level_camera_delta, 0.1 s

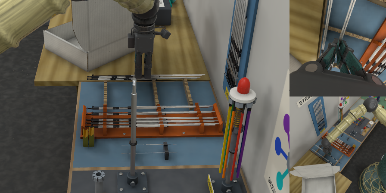R 16 746 1301, 1 100 1, 5 1 -100, 7. Camera 820, 2 54 84, 100 -3 0

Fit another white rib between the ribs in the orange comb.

R504498448500500500493
